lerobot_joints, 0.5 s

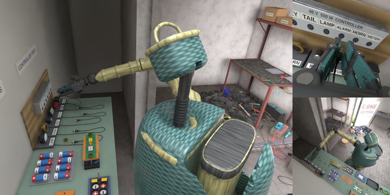R joints 106 41 63 92 119 8 -18, 959 -71 207, 60 69 -40, 75 -66 0, 13. Torso joints 595. Base. Camera -211 543 896, 52 -69 -50, -78 -62 4
{"j1.pos": 106.3, "j2.pos": 41.1, "j3.pos": 63.3, "j4.pos": 91.7, "j5.pos": 119.4, "j6.pos": 8.3, "j7.pos": -17.8, "grip.pos": 11, "t1.pos": 595.0, "forward.pos": 0.0, "left.pos": 0.0, "turn_left.pos": 0.0}

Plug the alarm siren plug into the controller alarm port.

{"j1.pos": 104.6, "j2.pos": 37.7, "j3.pos": 65.4, "j4.pos": 87.6, "j5.pos": 122.4, "j6.pos": 9.6, "j7.pos": -20.8, "grip.pos": 0, "t1.pos": 592.7, "forward.pos": 0.1, "left.pos": 0.0, "turn_left.pos": 0.0}
